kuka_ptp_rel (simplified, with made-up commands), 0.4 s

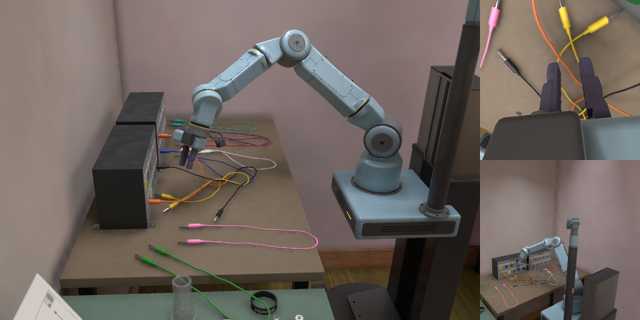R joints 22 47 47 87 -41 45 -26, 682 112 127, 30 29 -91, 69 -72 -1, 20. Torso joints 511. Base. Camera 621 1401 748, -6 -90 -43, -100 7 1

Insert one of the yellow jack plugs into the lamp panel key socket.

PTP_REL {A1 -4.03, A2 5.57, A3 -3.11, A4 -2.21, A5 -2.66, A6 -4.27, A7 3.78}
SET_torso({t1 1.0})
